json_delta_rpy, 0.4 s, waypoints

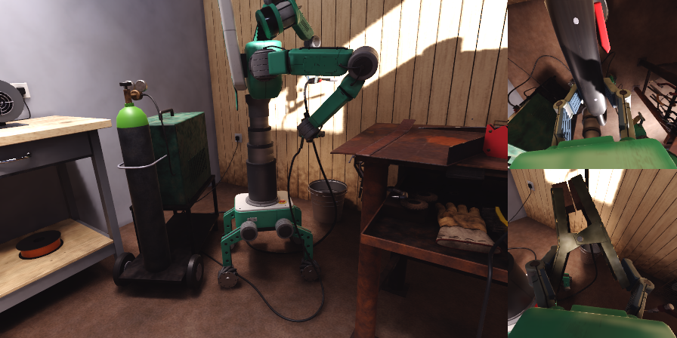R 257 -92 767, 30 90 -31, 95 -32 0, 96. L 358 319 1010, 0 0 -100, 82 -58 0, 32. Base. Camera -96 -1538 1068, 3 95 -30, 100 -5 -6

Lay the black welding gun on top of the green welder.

{"right": {"position": {"x": -0.3, "y": -1.2, "z": 0.4}, "rotation": {"roll": -0.1, "pitch": 0.4, "yaw": -0.1}, "grip": 0.74}, "left": {"position": {"x": -0.2, "y": -1.3, "z": 3.0}, "rotation": {"roll": 0.1, "pitch": -0.1, "yaw": -0.1}, "grip": 0.19}, "base": {"forward": 13.5, "left": -6.0, "turn_left": 9.3}}
